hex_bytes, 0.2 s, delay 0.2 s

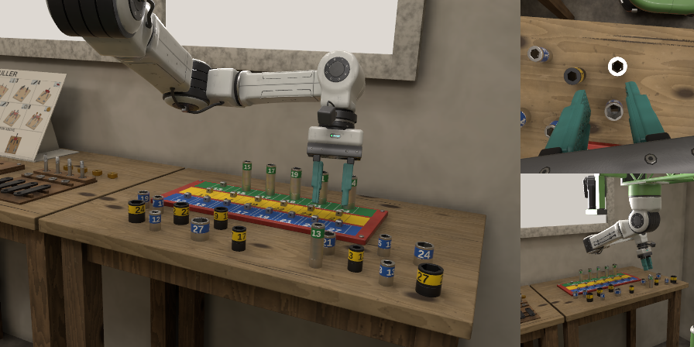R 135 251 869, -6 95 -31, -98 0 17, 40. Base. Camera 356, 1 24 97, 100 -4 0

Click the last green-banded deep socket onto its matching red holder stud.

91787D8347F569D7FC933800800800
